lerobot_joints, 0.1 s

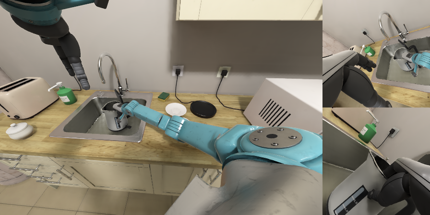R joints 55 15 -36 52 25 -31 16, 736 -188 -7, 38 11 -92, 91 12 39, 0, tips 15 39 124, 18 53 123, 3 50 124. L joints 113 -7 -59 76 60 -115 71, 468 -72 386, 0 0 -100, -100 0 0, 96, tips 15 12 123, 21 -106 124, 4 -106 125. Torso joints 327. Camera 127 -56 500, 59 -51 -63, -66 -76 0
{"right_j1.pos": 55.1, "right_j2.pos": 14.7, "right_j3.pos": -36.0, "right_j4.pos": 51.5, "right_j5.pos": 24.7, "right_j6.pos": -30.6, "right_j7.pos": 16.0, "right_grip.pos": 0, "right_thumb_x.pos": 15.4, "right_thumb_y.pos": 39.3, "right_thumb_z.pos": 123.6, "right_index_x.pos": 18.4, "right_index_y.pos": 53.3, "right_index_z.pos": 123.3, "right_middle_x.pos": 3.3, "right_middle_y.pos": 49.6, "right_middle_z.pos": 124.4, "left_j1.pos": 113.2, "left_j2.pos": -7.1, "left_j3.pos": -58.8, "left_j4.pos": 76.0, "left_j5.pos": 59.6, "left_j6.pos": -115.1, "left_j7.pos": 70.6, "left_grip.pos": 100, "left_thumb_x.pos": 15.2, "left_thumb_y.pos": 12.0, "left_thumb_z.pos": 123.1, "left_index_x.pos": 21.2, "left_index_y.pos": -105.7, "left_index_z.pos": 124.2, "left_middle_x.pos": 4.1, "left_middle_y.pos": -106.2, "left_middle_z.pos": 125.3, "t1.pos": 327.0}

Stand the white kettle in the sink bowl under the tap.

{"right_j1.pos": 55.3, "right_j2.pos": 13.8, "right_j3.pos": -36.1, "right_j4.pos": 48.2, "right_j5.pos": 24.4, "right_j6.pos": -27.1, "right_j7.pos": 15.3, "right_grip.pos": 0, "right_thumb_x.pos": 19.0, "right_thumb_y.pos": 79.1, "right_thumb_z.pos": 99.7, "right_index_x.pos": 20.1, "right_index_y.pos": 35.8, "right_index_z.pos": 115.1, "right_middle_x.pos": 5.4, "right_middle_y.pos": 36.9, "right_middle_z.pos": 116.0, "left_j1.pos": 113.1, "left_j2.pos": -7.1, "left_j3.pos": -58.8, "left_j4.pos": 76.3, "left_j5.pos": 59.6, "left_j6.pos": -115.2, "left_j7.pos": 70.8, "left_grip.pos": 100, "left_thumb_x.pos": 15.2, "left_thumb_y.pos": 12.0, "left_thumb_z.pos": 123.1, "left_index_x.pos": 21.2, "left_index_y.pos": -105.7, "left_index_z.pos": 124.2, "left_middle_x.pos": 4.1, "left_middle_y.pos": -106.2, "left_middle_z.pos": 125.3, "t1.pos": 327.3}
